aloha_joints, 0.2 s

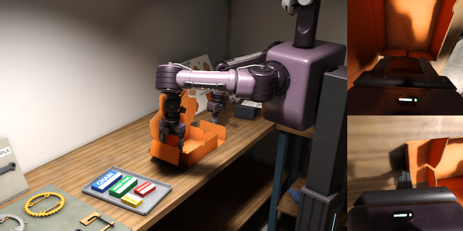R joints 79 29 -99 75 -69 1 128, 531 -126 916, -2 14 -99, -13 98 14, 0. L joints 92 40 -116 93 -64 0 61, 493 211 932, 2 -1 -100, -99 -14 -2, 84. Torso joints 833. Base. Camera -602 1311 1770, 64 -65 -41, -71 -70 1
[1.611, 0.699, -2.023, 1.623, -1.125, -0.008, 1.057, 0.76, 1.383, 0.509, -1.733, 1.316, -1.200, 0.015, 2.242, 0.00, 0.833, 0.000, 0.000, 0.000]

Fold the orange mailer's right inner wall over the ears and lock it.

[1.588, 0.683, -2.036, 1.588, -1.115, 0.006, 1.039, 0.77, 1.286, 0.622, -1.644, 1.279, -1.069, 0.229, 2.089, 0.00, 0.831, 0.000, 0.000, 0.000]
